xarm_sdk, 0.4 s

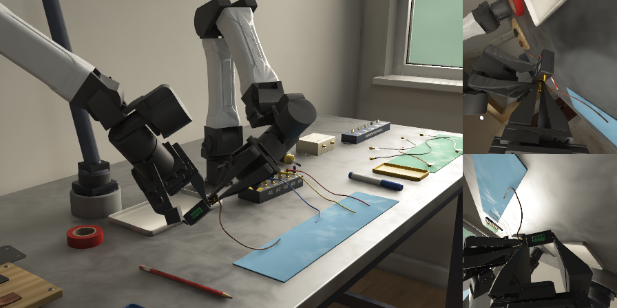R 275 12 69, -5 68 -74, -45 -68 -59, 45. L 269 67 77, 5 -93 -37, 58 32 -75, 8. Camera 920 -606 417, -65 71 -27, 74 67 0
right.set_servo_cartesian([275.2, 12.4, 69.2, -141.4, 19.7, -18.3])
right.set_gripper_position(505)
left.set_servo_cartesian([269.2, 67.1, 76.8, -116.1, 33.9, 167.7])
left.set_gripper_position(96)

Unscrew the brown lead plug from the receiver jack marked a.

right.set_servo_cartesian([275.6, 12.8, 69.6, -141.2, 19.6, -18.3])
right.set_gripper_position(392)
left.set_servo_cartesian([269.0, 66.7, 78.5, -131.7, 9.1, 185.1])
left.set_gripper_position(70)
